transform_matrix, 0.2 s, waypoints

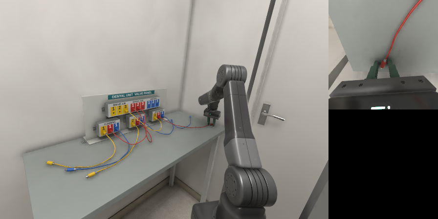R 684 -228 865, 21 -24 -95, 75 66 0, 28. Base. Camera -253 387 1298, 92 -23 -31, -22 -97 8
matrix: -0.629 0.749 0.206 0.684 0.711 0.662 -0.237 -0.228 -0.314 -0.002 -0.949 0.865; gripper: 0.028
base: 0.000 0.000 0.000

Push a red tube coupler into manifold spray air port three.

matrix: -0.630 0.750 0.204 0.684 0.711 0.662 -0.237 -0.228 -0.313 -0.005 -0.950 0.863; gripper: 0.000
